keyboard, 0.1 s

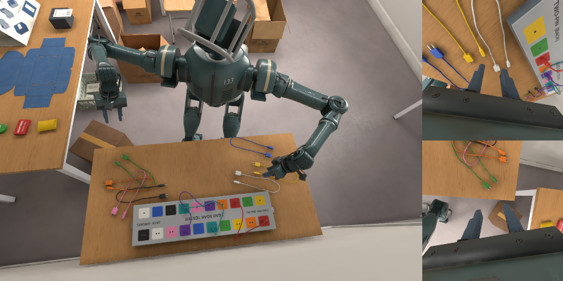R -385 783 443, -18 92 -33, -87 -31 -38, 42. L 302 921 254, -37 93 2, -66 -25 -71, 32. Base. Camera 1045, 4 91 41, 100 -4 0

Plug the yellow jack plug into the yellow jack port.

L> a3 f7 w4 i2 q4 l1
